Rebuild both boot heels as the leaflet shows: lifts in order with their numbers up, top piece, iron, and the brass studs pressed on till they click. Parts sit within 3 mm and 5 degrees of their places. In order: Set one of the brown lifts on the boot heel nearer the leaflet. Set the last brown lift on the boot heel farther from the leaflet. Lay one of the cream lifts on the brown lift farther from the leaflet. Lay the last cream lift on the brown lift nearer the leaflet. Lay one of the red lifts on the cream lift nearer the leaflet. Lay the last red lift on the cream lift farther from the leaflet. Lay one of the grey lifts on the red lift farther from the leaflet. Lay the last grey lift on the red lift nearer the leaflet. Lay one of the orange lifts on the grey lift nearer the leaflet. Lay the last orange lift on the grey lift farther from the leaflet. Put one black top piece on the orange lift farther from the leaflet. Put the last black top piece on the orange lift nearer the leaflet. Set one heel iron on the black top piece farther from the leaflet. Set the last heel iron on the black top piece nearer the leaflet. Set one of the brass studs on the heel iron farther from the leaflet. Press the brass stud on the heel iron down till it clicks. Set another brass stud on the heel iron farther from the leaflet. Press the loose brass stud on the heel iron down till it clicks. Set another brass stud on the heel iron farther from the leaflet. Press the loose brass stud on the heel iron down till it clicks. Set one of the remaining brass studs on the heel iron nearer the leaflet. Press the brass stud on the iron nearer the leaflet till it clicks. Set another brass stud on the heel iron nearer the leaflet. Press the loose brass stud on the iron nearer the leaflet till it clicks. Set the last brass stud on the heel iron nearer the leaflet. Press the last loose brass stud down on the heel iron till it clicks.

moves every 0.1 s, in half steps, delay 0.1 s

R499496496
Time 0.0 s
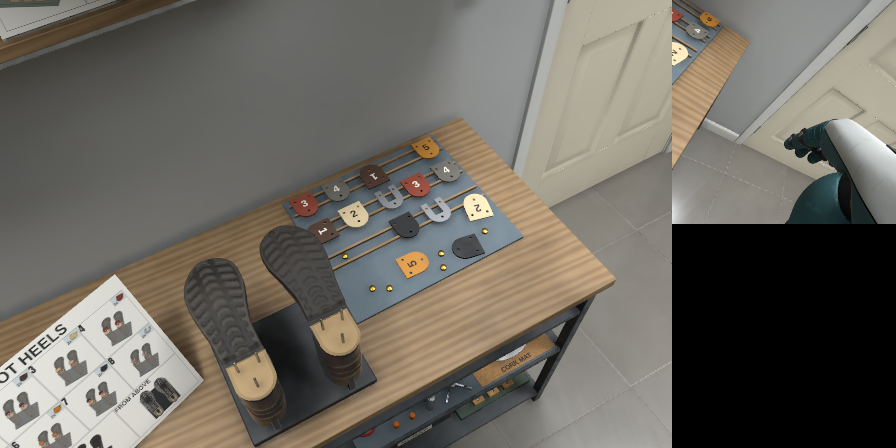C554 R658726424500600500467500595096t515488623i521606624m504606625r487607622l472604602e706739373

B503503505
B509510519
B517520537
B523529551
R485500504 B528534560
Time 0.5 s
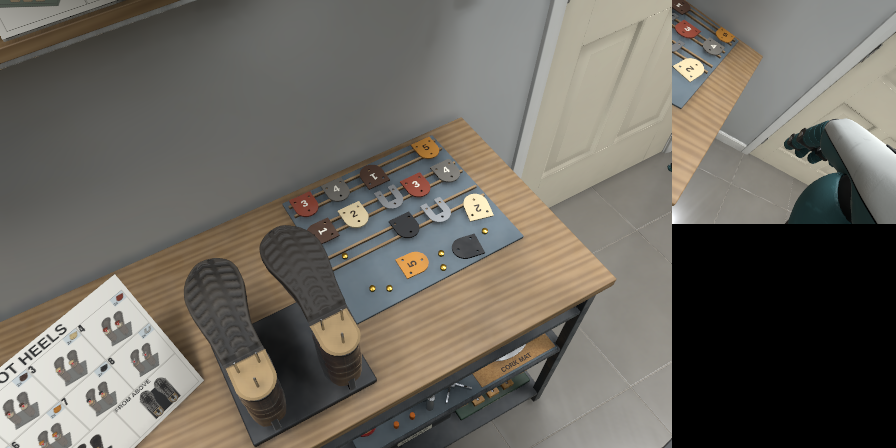C554 R642726426499600500460499592096t515488623i521606624m504606625r487607622l472604602e696739378

B529536563
B526533558
B522527548
B515517532
B506508515
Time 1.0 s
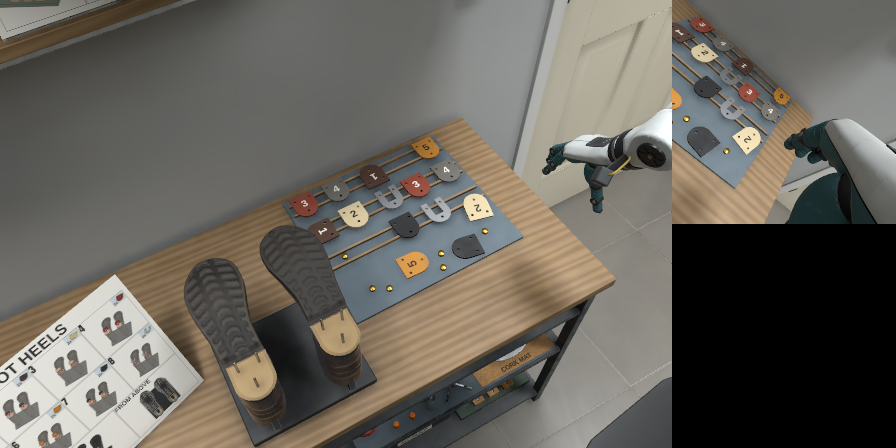C554 R590726428500600500442500581096t515488623i521606624m504606625r487607622l472604602e655739392

hold
hold
R500498500
hold
hold
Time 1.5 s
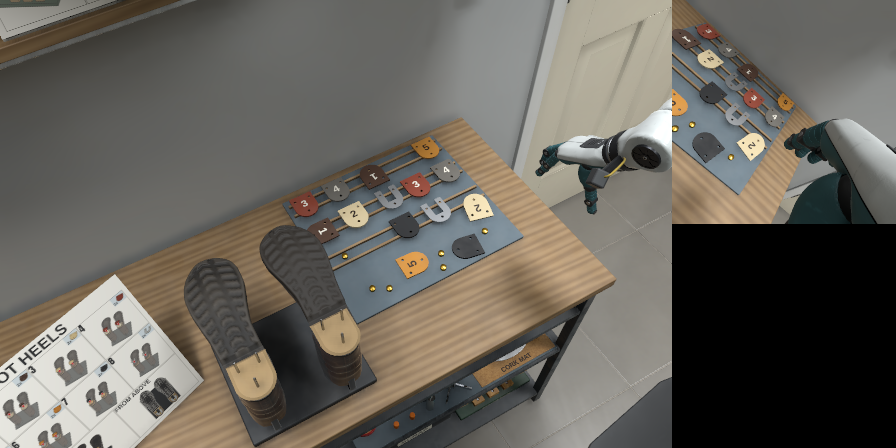C554 R590726428499600500441500581096t515488623i521606624m504606625r487607622l472604602e650739393

hold
hold
hold
hold
hold
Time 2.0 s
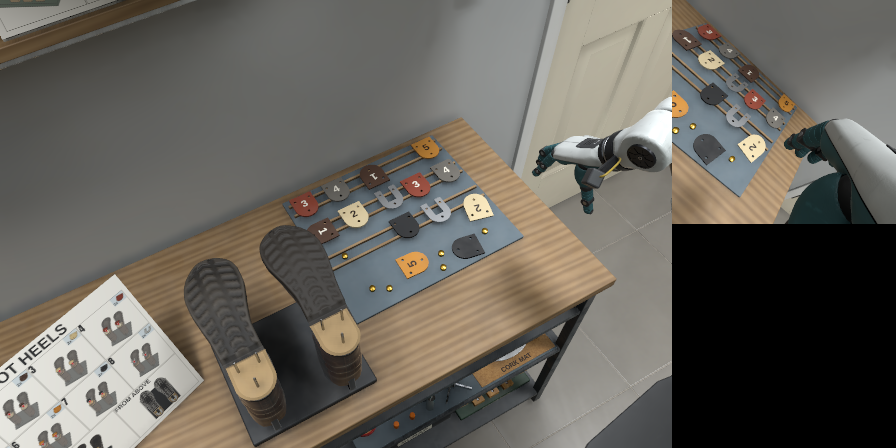C554 R588726428500600500441500581096t515488623i521606624m504606625r487607622l472604602e649739393

Rm500499500
Ri498500500m500488501r500494501l500499500
Ri496500500m500457488r500467498l502482507
Ri495500500m501443464r502439474l505451500
Rm502459455r502447453l507439474
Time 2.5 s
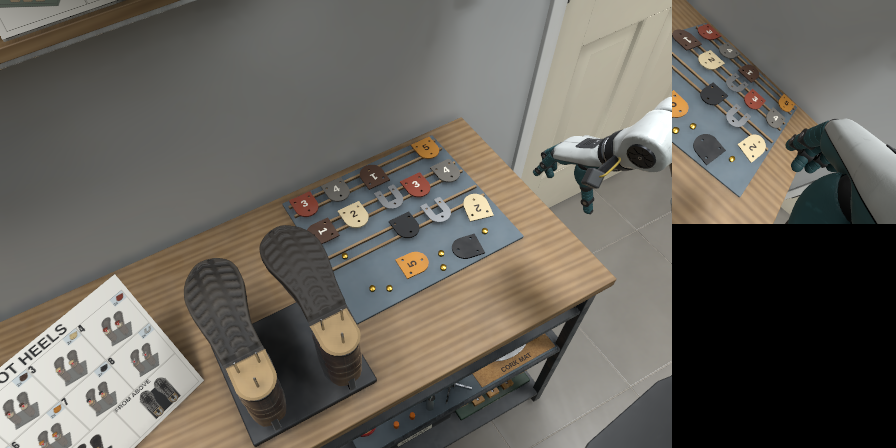C554 R588726428500600500441500581087t515488623i518605624m504573619r487582622l473592607e649739393

Ri498500500m502482467r504472453l505458452
Rm501496487l503486463
Rm500498493r500499492l500500482
Rr500500498l500501496
R491502504495504505500t500510501i500490501m500500497r500501496l501501497
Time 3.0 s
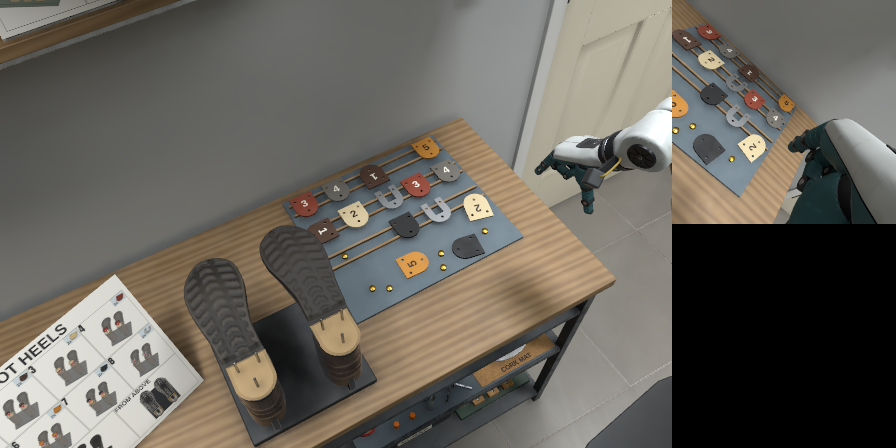C554 R588726428500600500441500581072t515488623i515605624m506544576r490539570l478538562e649739393

R475514521484510519500t500512502i500489502
R454528539470518537500t500513500i500487499
R439536551457528550500t500510496i500487491
R428536558450534561500t500510490i500492493
R421532560444540569500t500505493i500497493
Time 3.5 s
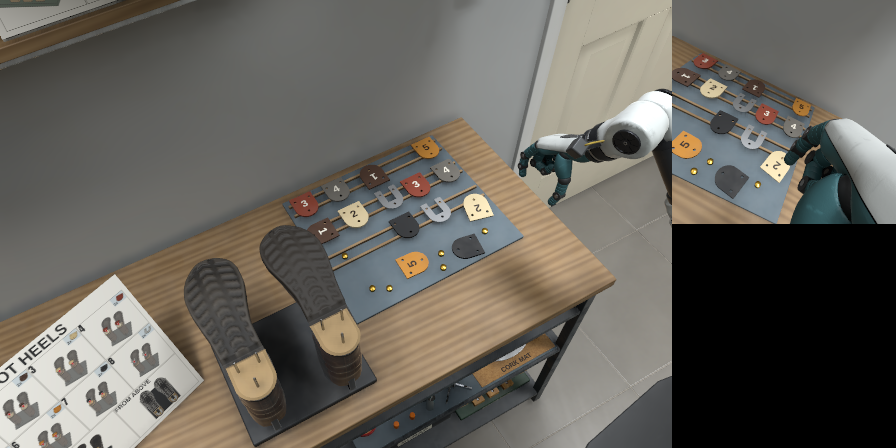C554 R577732436471593478453506588044t515506622i515585620m506544574r490540566l479539560e651740393

R421524562442544571500t500502494
R423516562443546573500t502500499
R428508562441548573500t500500499
R432502563440548572500
R436498564442550571500
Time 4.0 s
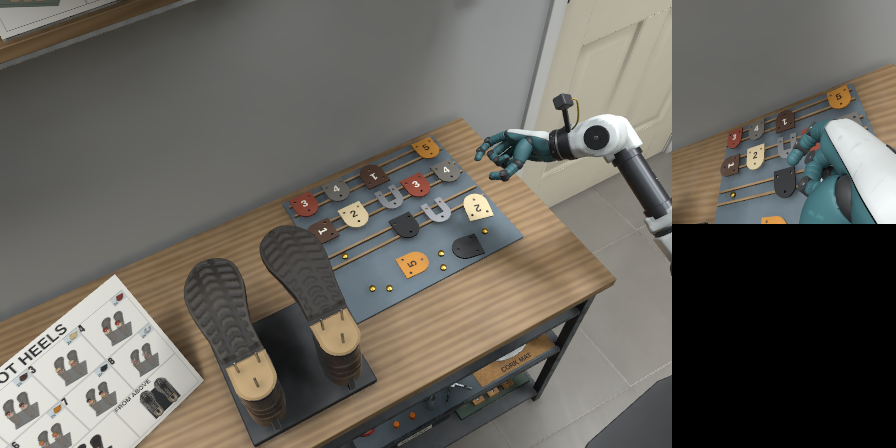C554 R555736453414538465478534591040t516509615i515584616m506544574r490540566l479539560e647743390

R440496563442550571500
R445494560442550571500
R451490556442550571500
R456490553442552571500
R460490546442552569500
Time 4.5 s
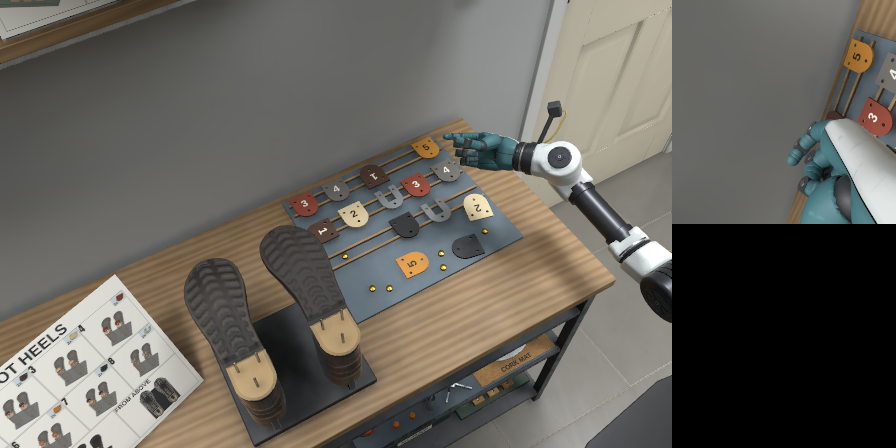C554 R541732471405469505482566573040t516509615i515584616m506544574r490540566l479539560e634746384

R465490538441552567500
R469488531439552568500
R475490521447544559500
R486490508467528538500
R494490500483516521500
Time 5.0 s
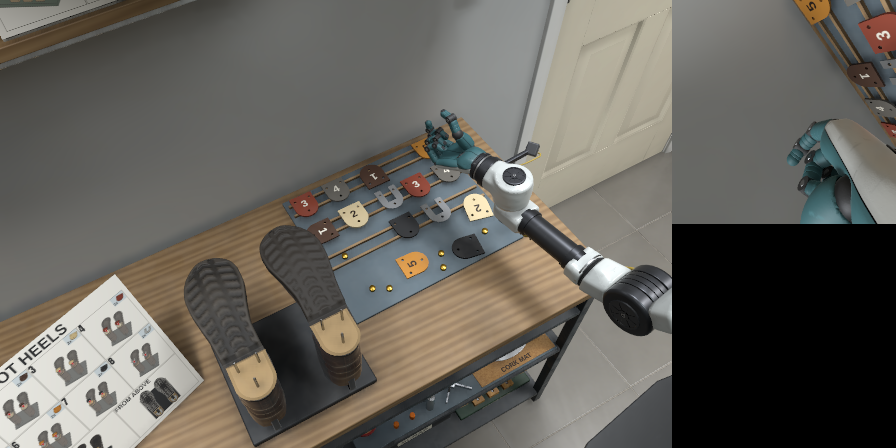C554 R534730482445442561465582546040t516509615i515584616m506544574r490540566l479539560e615743378

R498494499487512514500e469492483
R497496497487510512500
R495498495487508512500
R497492497488508511500
R497492497488510511500
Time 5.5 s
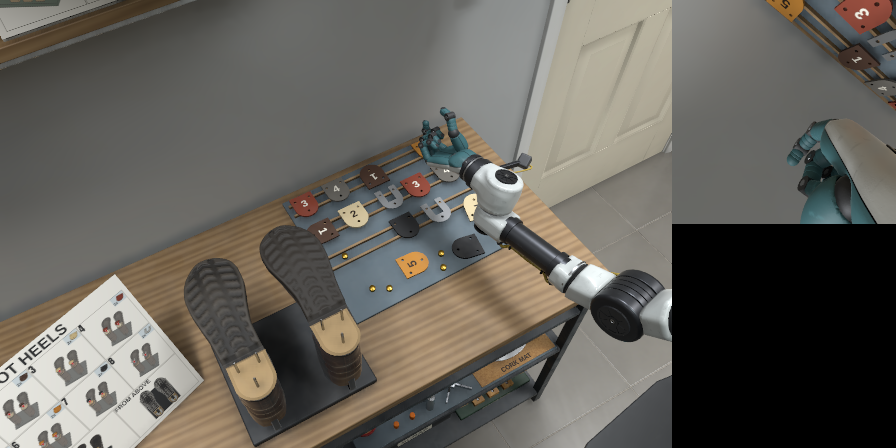C554 R534730483459444572458582539040t516509615i515584616m506544574r490540566l479539560e608741374

R497492497488510511500
R498494499489508513500
R498494499487510514500
R495494495472522528500
R491492488451536548500
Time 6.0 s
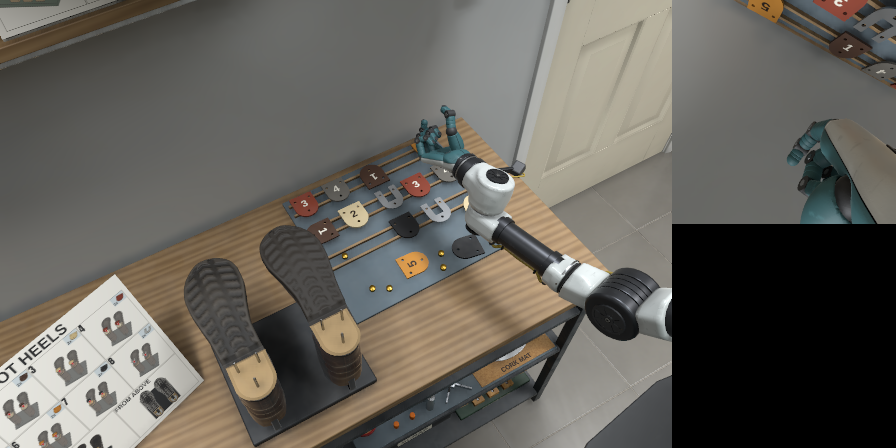C554 R534730484473450582452581534040t516509615i515584616m506544574r490540566l479539560e605738374

R490494478437544560500
R492496469433544561500
R494494460431544561500
R494492454431546560500
R492486446428546558500
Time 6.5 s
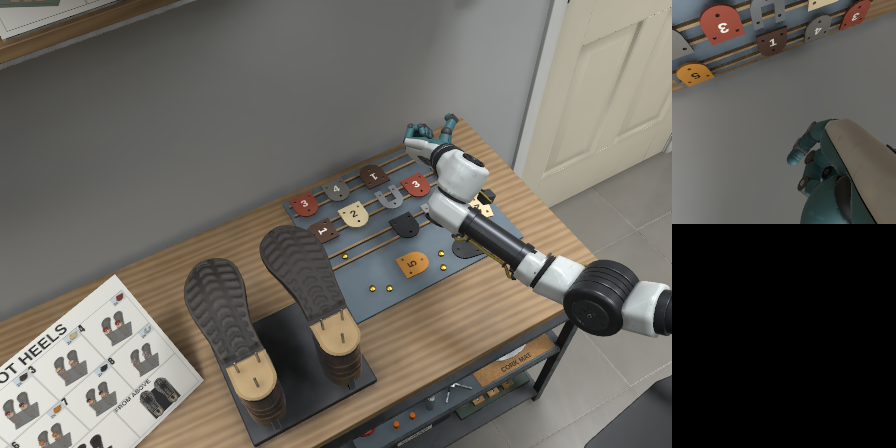C554 R534732478523503597422560516040t516509615i515584616m506544574r490540566l479539560e592726370

R491480440428544556500
R489466435425544555500
R492454430425544553500
R494440429425542547500
R497434433430536541500
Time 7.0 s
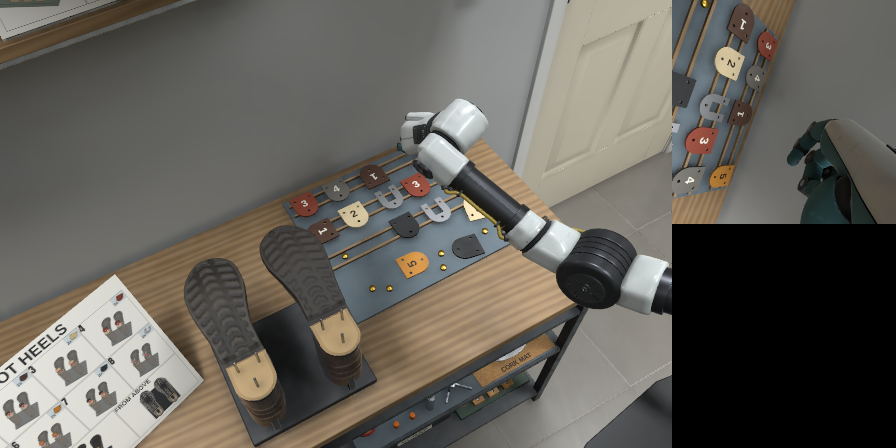C554 R532727461536573558407529522040t516509615i515584616m506544574r490540566l479539560e586708373

R502434446444530531500
R503446458458522521500
R504466476474512511500
R501484489
R501496496
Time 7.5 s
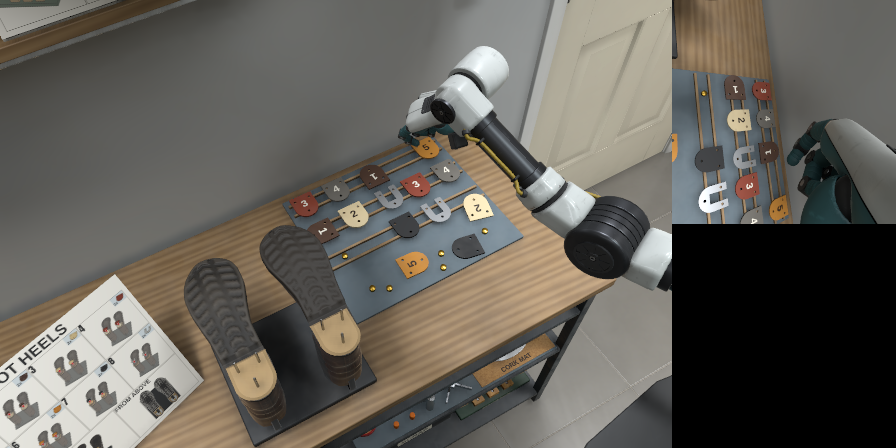C554 R531716449526595518407519531040t516509615i515584616m506544574r490540566l479539560e587695379

hold
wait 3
R501494496
R500494494
hold
hold
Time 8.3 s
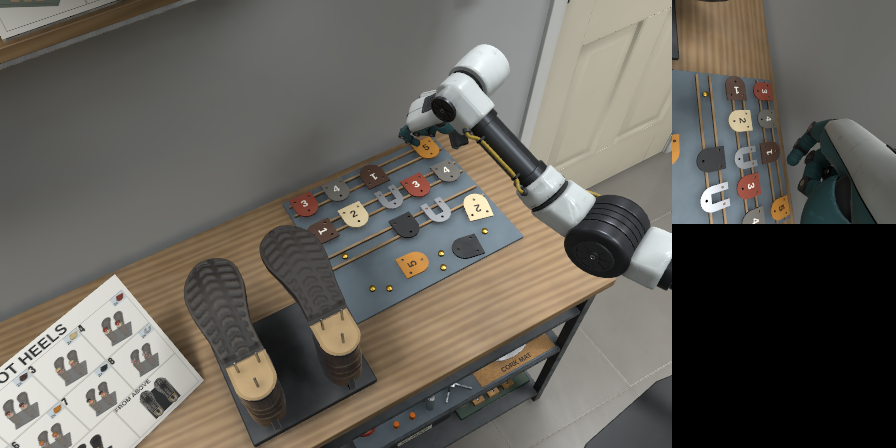C554 R531715448526595518407519531040t516509615i515584616m506544574r490540566l479539560e588695379

hold
R519520503497516505500t500501500i500499500
R540544512494534508500m500500499r500500499l500500499
R568562523492546508500
R588564529492550510500i500499500
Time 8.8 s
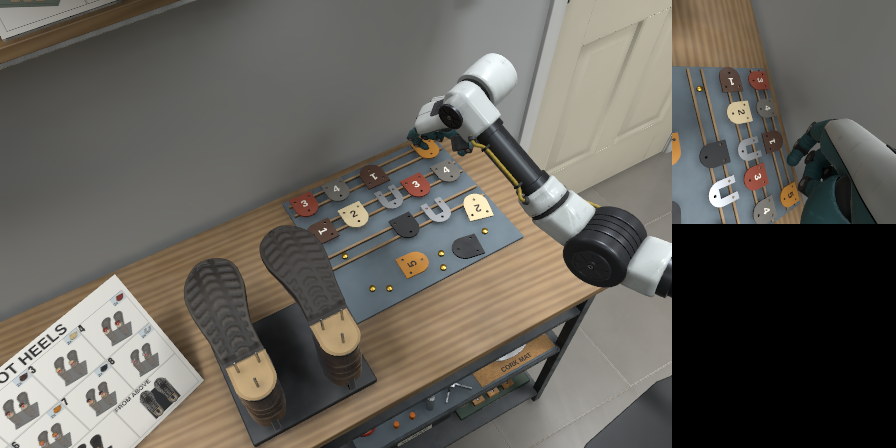C554 R537722450524596511412517545039t516510615i515583616m506544574r490540566l479539559e589702379

R603566531493550512500m500500499r500500499
R610562531495550512500
R610556531497546511500
R610558531497546511500l500500499
R612558533497544511500
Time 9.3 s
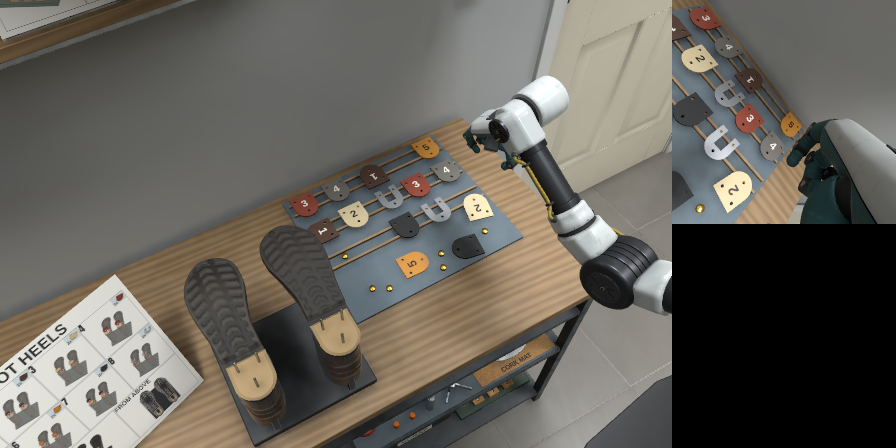C554 R564739459515599497438512578038t515510615i515583616m506544573r490540565l479539559e602726382

R611554535499544511500
R612554535499542511500
R612552533501542510500m500500499
R614552532501542510500
R612552533503540510500
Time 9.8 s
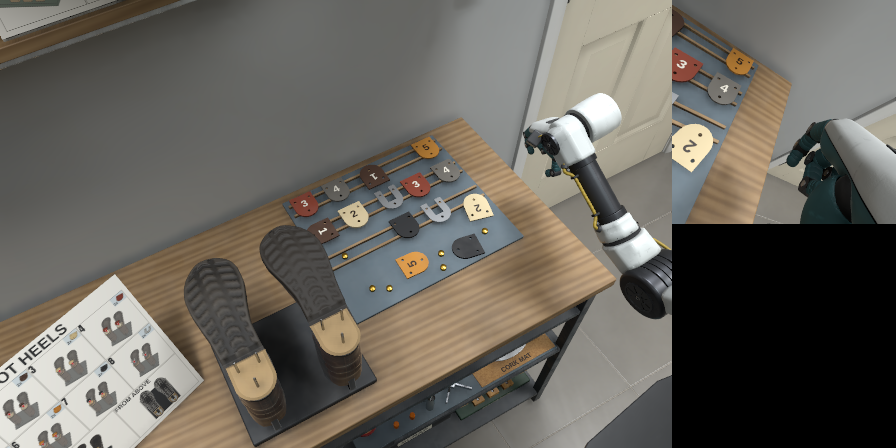C554 R593754468502600492471508596038t515510615i515583616m506544572r490540565l478539558e624741385

R612552533503540510500
R612552533503540510500
R610552533504540509500
R610554533506540509500
R610554531506540509500
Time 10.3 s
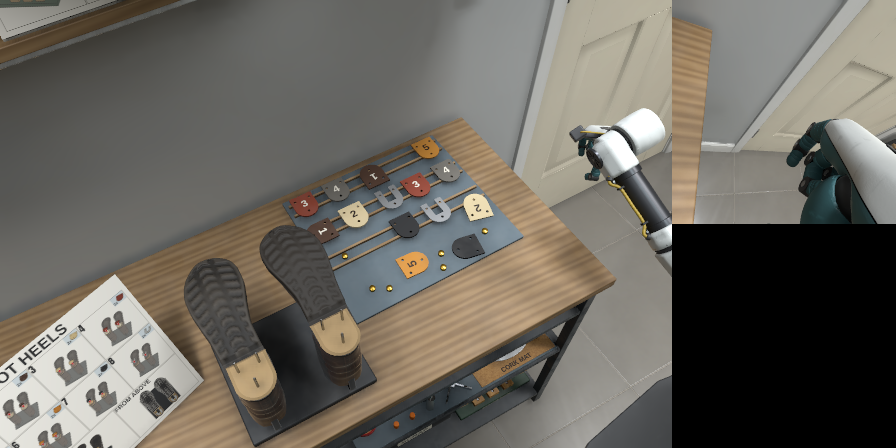C554 R622769478491599496507505600038t515510615i515583616m506544572r490540565l478539558e649748385

R610554531506540509500
R606554532508538508500
R601552529508536506500
R580542522505528505500
R558528518505522503500
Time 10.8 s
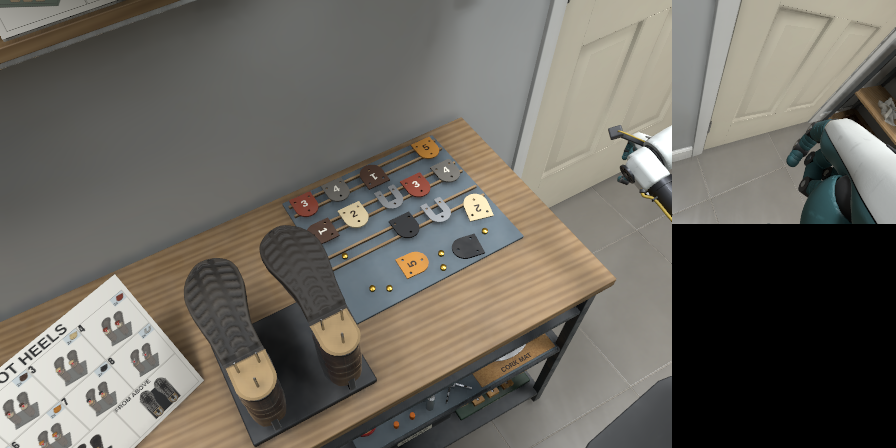C554 R649783487483598506539501592038t515510615i515582616m506544572r490540565l478539558e667749383

R529514507
R508502500502504499500
hold
hold
hold
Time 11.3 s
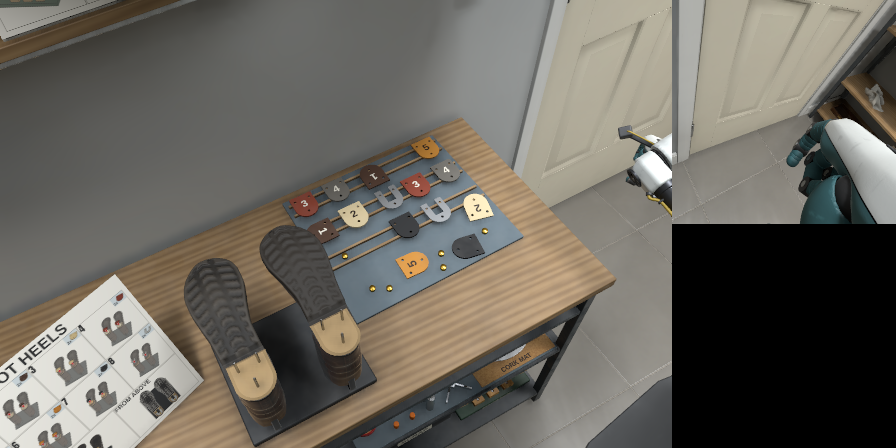C554 R654787489483598509546500589038t515510615i515582616m506544572r490540565l478539558e669748383

hold
R499494498
R498494499
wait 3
B500500502
B501499509
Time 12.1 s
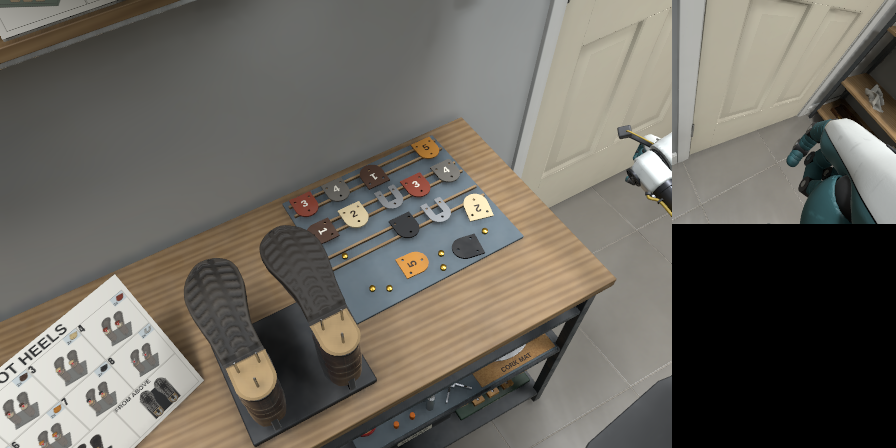C554 R654787489483598509546500589038t515510615i515582616m506544572r490540565l478539558e669748383

B503498519
R499496498 B505497529
B506496538
B507494547
B508493555
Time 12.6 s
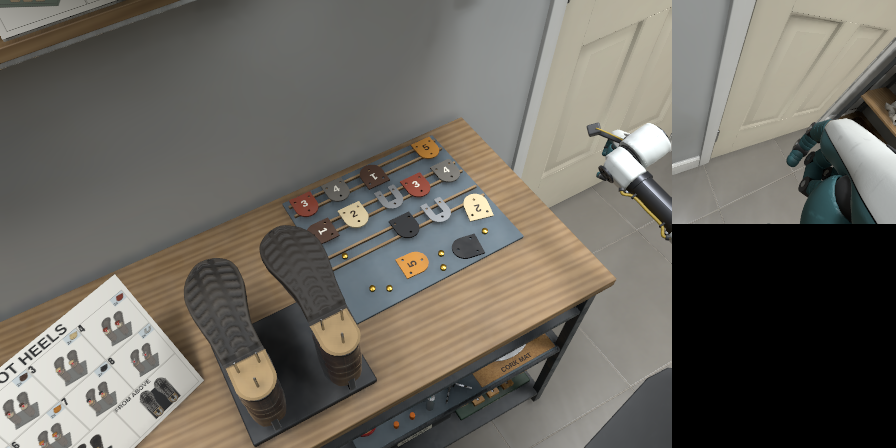C554 R634786494482598507537500593038t515510615i515582616m506544572r490540565l478539558e661748389

B509493562
B510493568
B511492573
B512492576
B513492579
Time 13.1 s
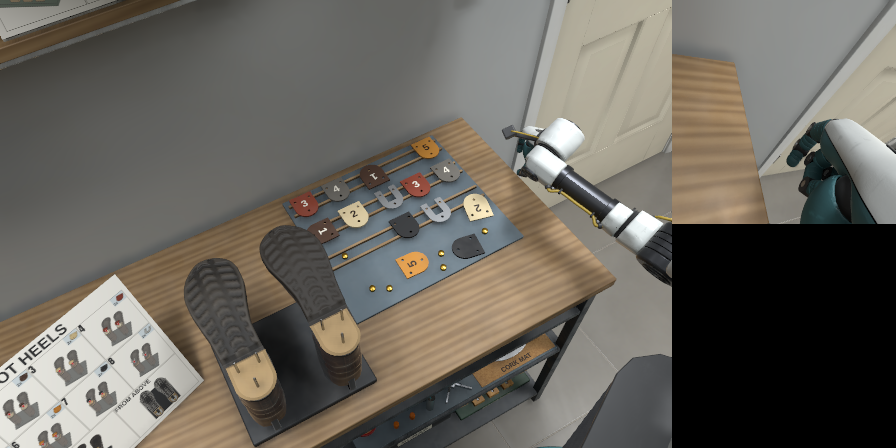C554 R584786498481598502512500599038t515510615i515582616m506544572r490540565l478539558e638748403

B513492579
B512491580
B512491578
B512492577
B511493572
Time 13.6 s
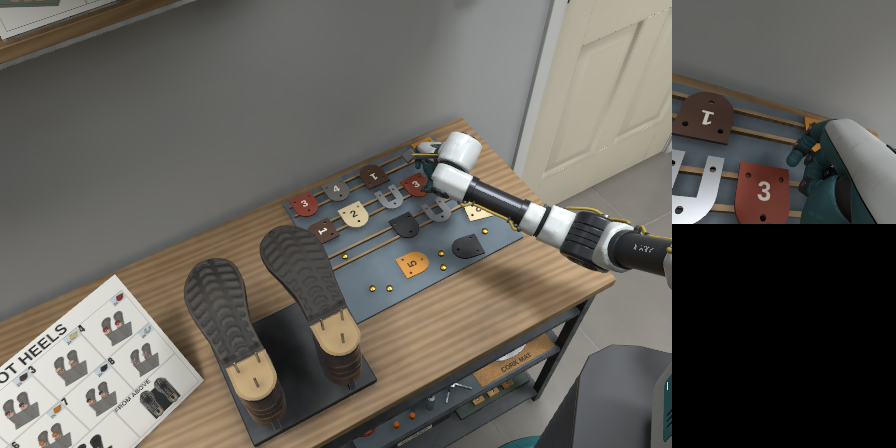C554 R524786487481598496482500598038t515510615i515582616m506544572r490540565l478539558e604748412

B510493566
B509493561
B508494555
B507495546
B505496537
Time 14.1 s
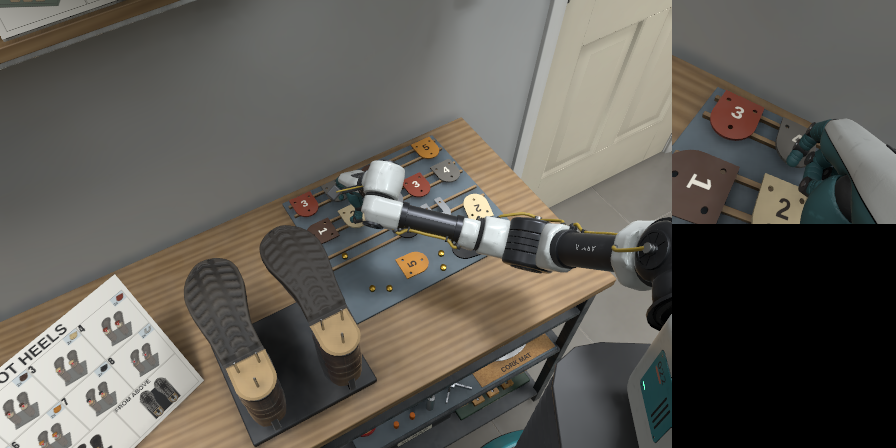C554 R482787465483598492459500591038t515510615i515582616m506544572r490540565l478539558e576748411

B504497528
B503498518
B501499508
hold
hold
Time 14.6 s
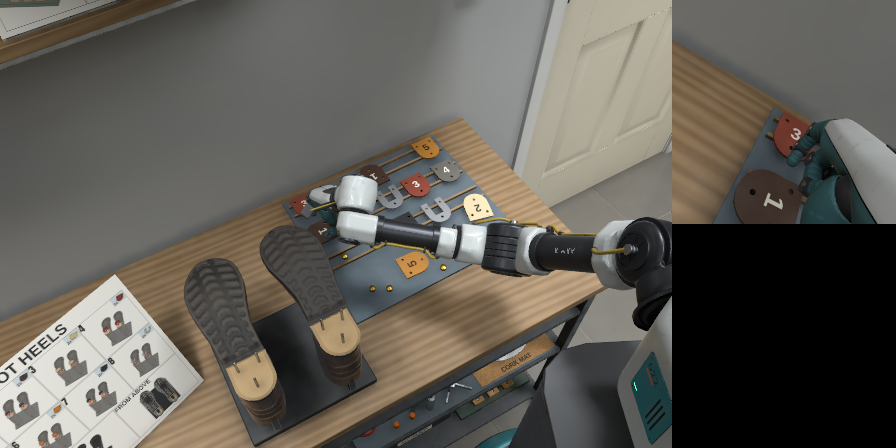C554 R470787456484598491453500588038t515510615i515582616m506544572r490540565l478539558e565748409

hold
hold
hold
hold
hold
hold
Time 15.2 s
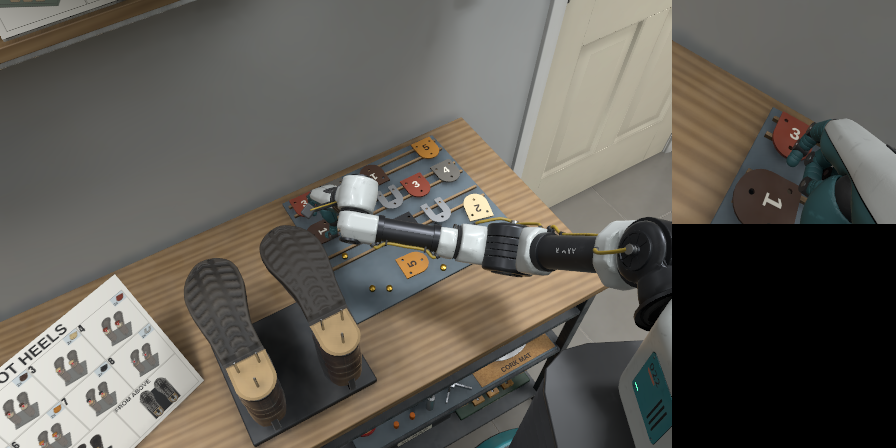C554 R470786456483598491453500588038t515510615i515582616m506544572r490540565l478539558e565748409

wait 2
R498510494
R493522489
R493526489500498500500
R496520493
R499514496
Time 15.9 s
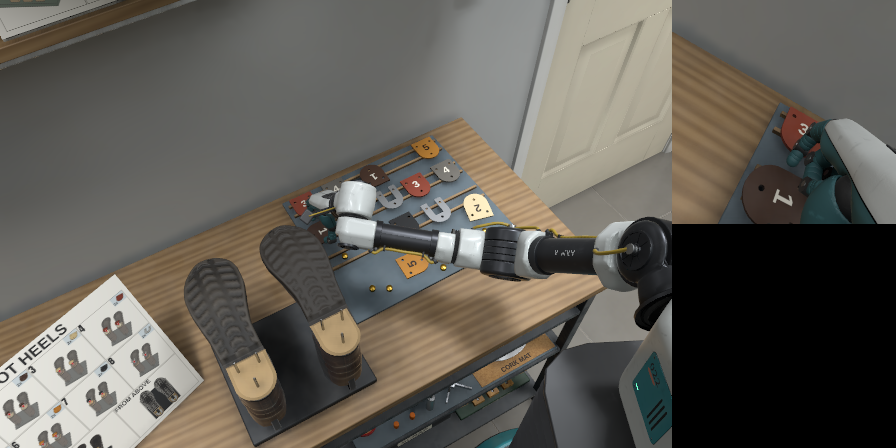C554 R469791455484598491452501588038t515510615i515582616m506544572r490540565l478539558e564749407

R501510498
R501504498
R503502497
hold
hold
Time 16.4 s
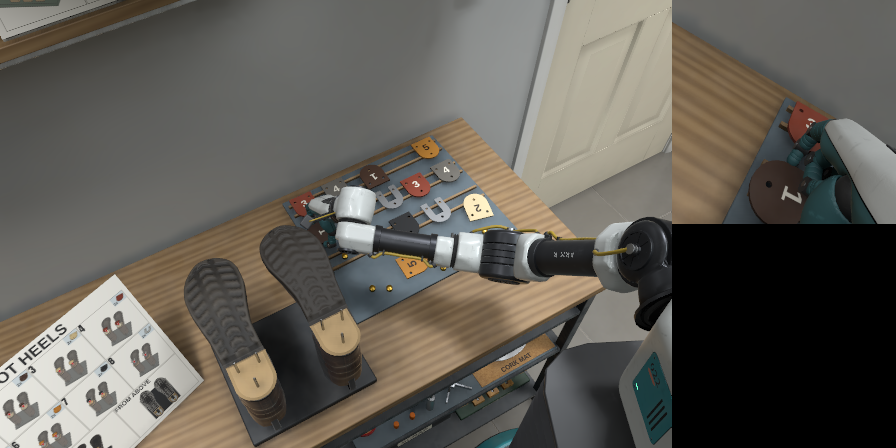C554 R469794455483598491452500588039t516510615i515583616m506544572r490540565l478539558e563749406

hold
Rt500504500i500496500r500501499
Rt500508499i501492499m500500498r500501498l500501498
Rt500511499i501489498m500500497r500500497l501501497
Rm500500497r500500497
R502494499m500500497r500500497l501501498
R502490499m500500497r500500497l500500498
R502486499m500500497l500500498
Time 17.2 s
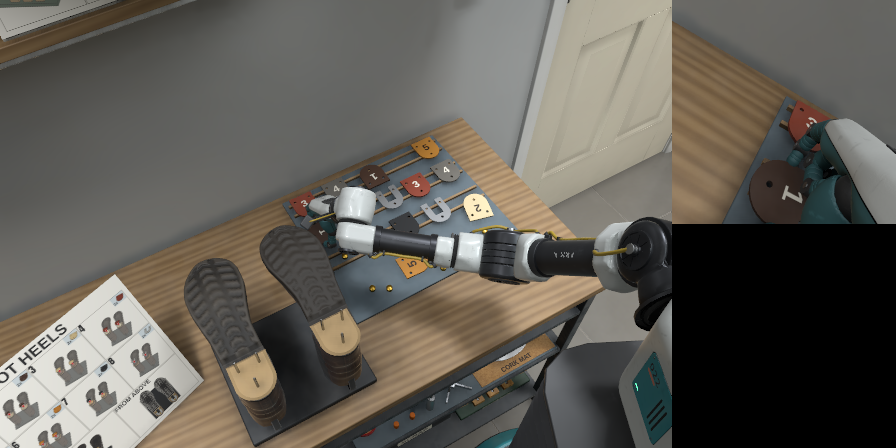C554 R469794455484598491452500588036t515512615i515582615m506544568r490541560l479541554e564749406

R501482498m500500497r500501497l500500498
R501476498
R501470498m500501498l500501499
R502470499r500501499l500501499
R502472499
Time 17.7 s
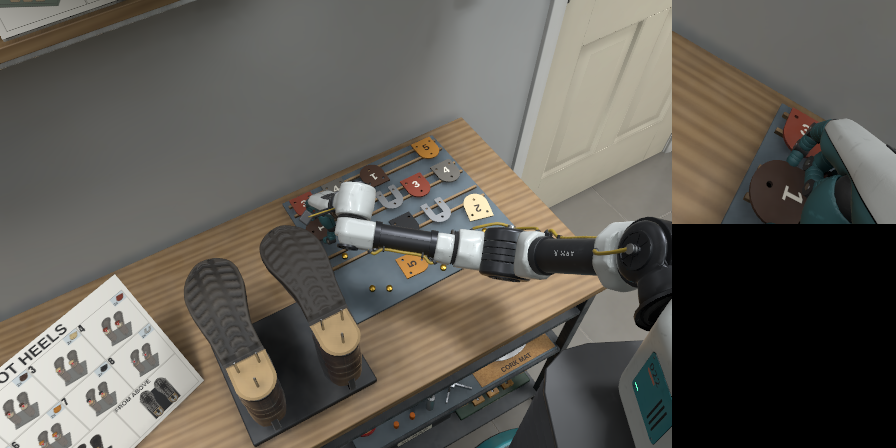C554 R469789455484598491452500588037t515512615i515582615m506544564r490541557l478541552e564749407

R502480499
R501488498t502510498m500500499r499501499
hold
hold
hold
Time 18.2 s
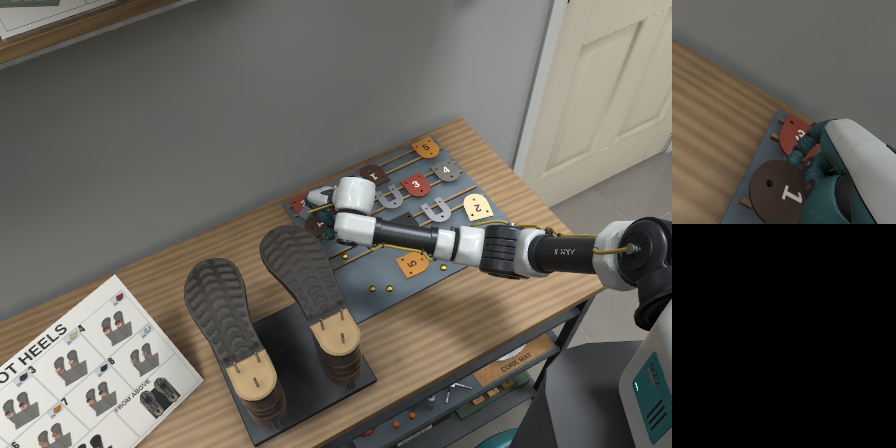C554 R469786455484598491452500588037t516512615i515582615m506545563r490543556l478542551e564748408

R501466504500494500500
R499434511500488500500
R497400511500480500500
R492384502500474500500
R488374487500468500500
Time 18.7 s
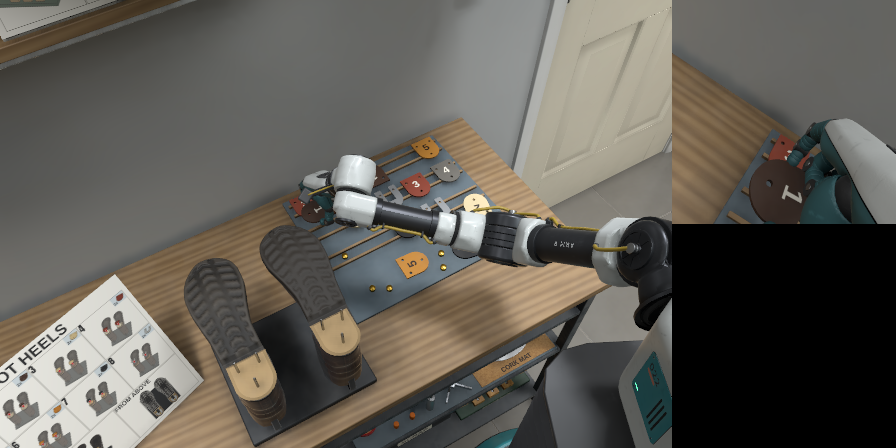C554 R468772457485598489443500582037t516512614i515582615m506545562r490543556l478542551e564744412

R484372471500464500500t499509499
R482376455500462500500
R480384441500460500500
R476394426502458499500
R475402413502456499500
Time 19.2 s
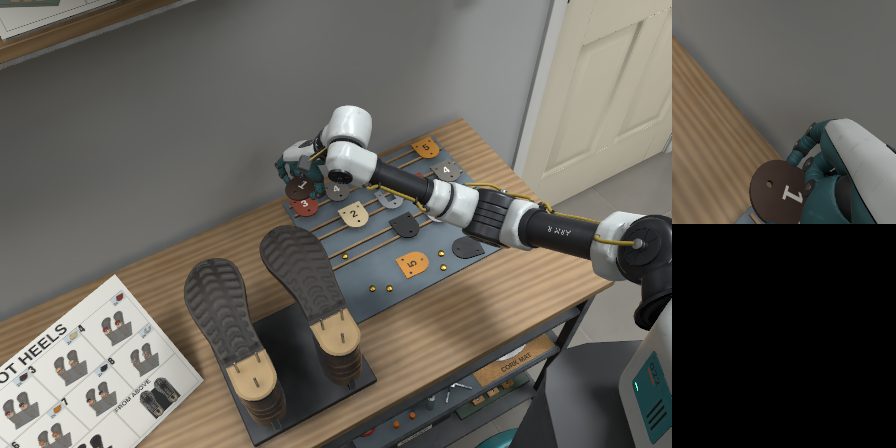C554 R463742447489598485419500559037t515512614i515582615m506545562r490543556l478542551e557734417

R477412403500456500500
R477422398500456500500
R477434390500456500500
R478446386500456500500
R479456379500456500500
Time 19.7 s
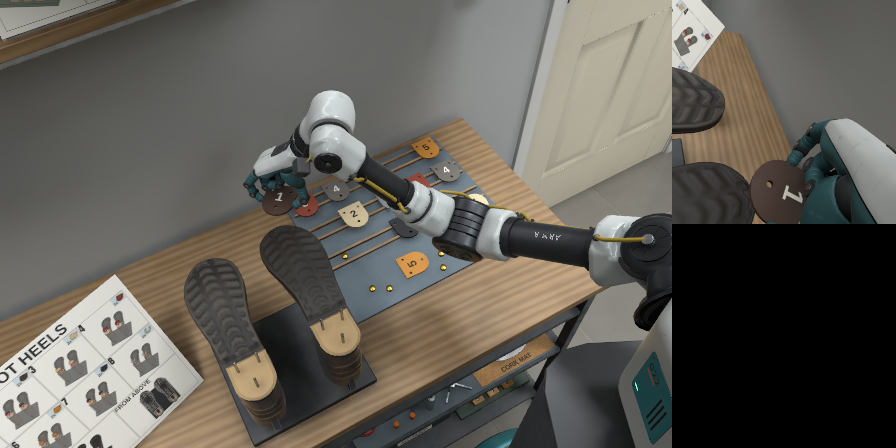C554 R457722421496598483403500523037t515512614i515582615m506545562r490543556l478542551e542727407

R481466375500456500500
R483480374500456500500
R485492372500456500500
R489506373500458500500
R492518374500460500500
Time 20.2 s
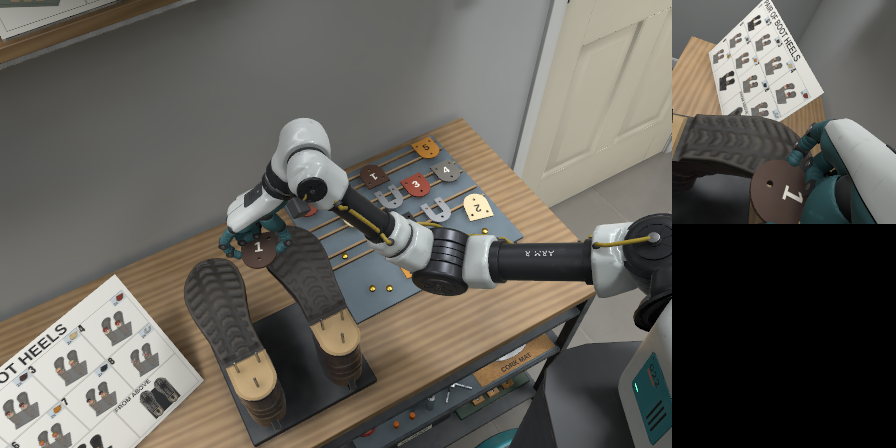C554 R452717388503599483401500483037t515512614i515582615m506545562r490543556l478542551e531723388

R498534381500462500500
R500542390500464500500
R503538417500472500500
R504528443500482500500
R504518470500490500500
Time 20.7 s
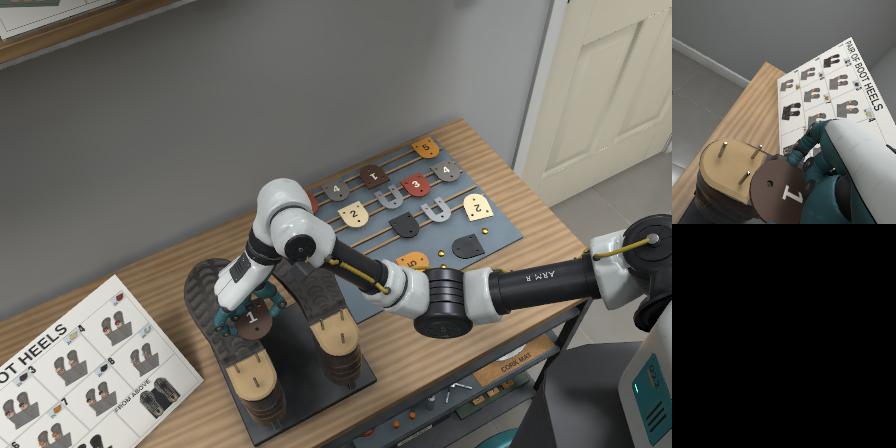C554 R451726362508599486411500454037t515512614i515582615m506545562r490543556l478542551e529727370

R503506487t502510499
hold
R501496498
hold
hold
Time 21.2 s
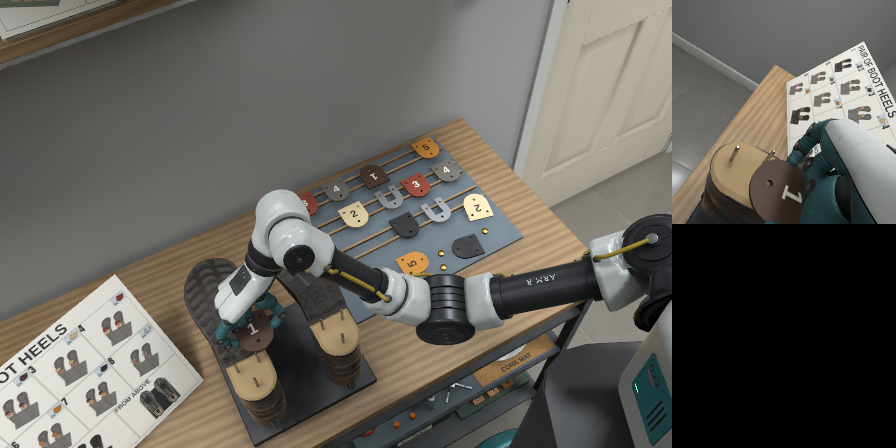C554 R451728359508599486413500451037t516512614i515582615m506545562r490543556l478542551e529728368

R500500477
R497502457498500501500
R496504445
R495504448499502502500t500510499
R497508457
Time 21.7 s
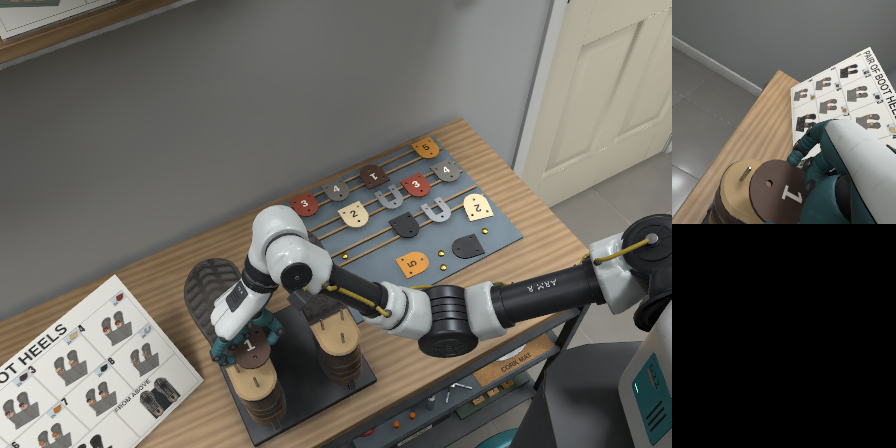C554 R450730351508598485412500452037t516512614i515582615m506545562r490543556l478542551e529728363

R499512471
R500514485
R502514493
R503512497
R501512498
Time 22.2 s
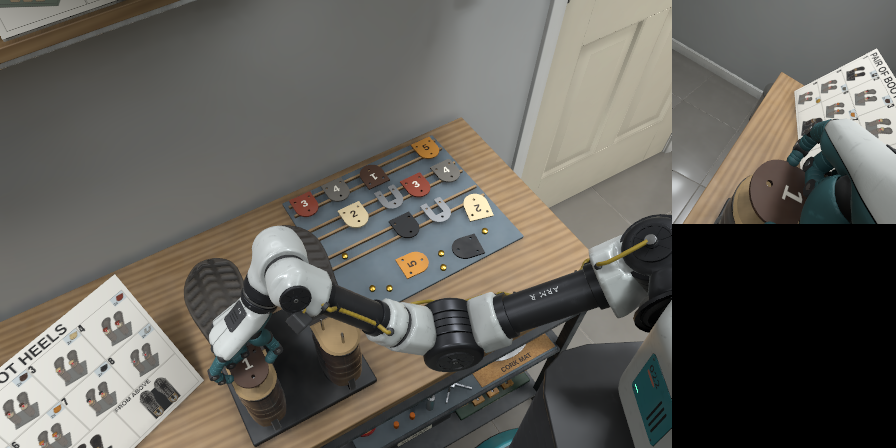C554 R449734346507598484412499452037t516512614i515582615m506545562r490543556l478542551e531730358

R501516498507500502500
R503522495514500507500
R505526495517500510500
R505526495517500510500
R503518497512500505500
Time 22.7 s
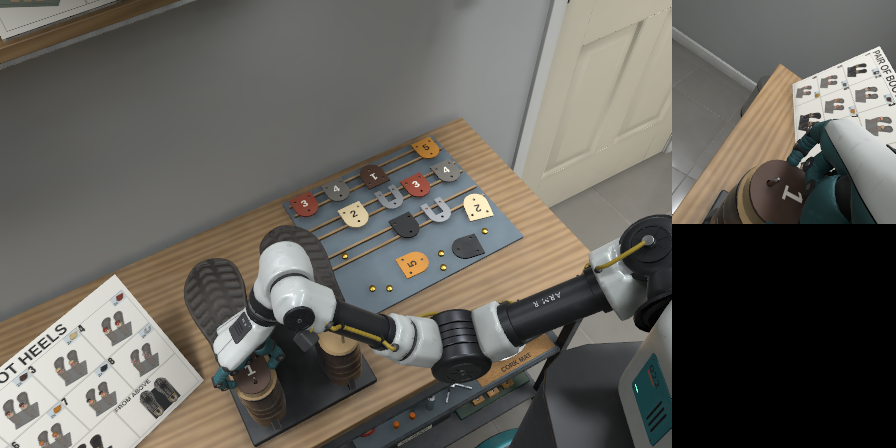C554 R449740346502600493412499452037t516512614i515582615m506545562r490543556l478542551e533734354

hold
hold
hold
hold
Rt500505500i501495499
